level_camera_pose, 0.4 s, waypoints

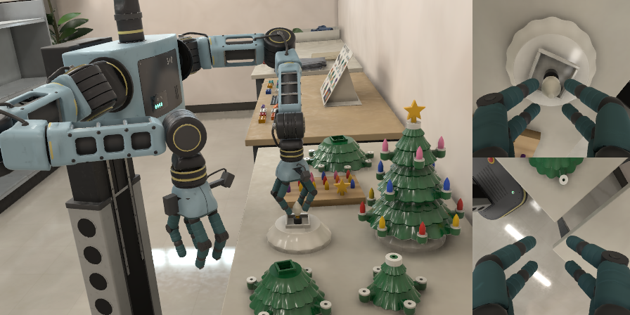R -105 436 751, 0 100 0, 66 0 -75, 36, tips 19 -26 131, 19 26 131, -19 26 131, -19 -26 131. L 105 558 1159, 0 100 0, -96 0 -29, 30, tips 18 23 131, 19 -23 131, -19 -22 131, -19 22 131. Base. Camera 1406, -3 33 94, 100 9 0
R474609438500600500566500425036t500500500i500500500m500500500r500500500 L526640540500600500404500471030t500500500i500500500m500500500r500500500 B500500500

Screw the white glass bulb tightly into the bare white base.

L523640536500600500477500403030
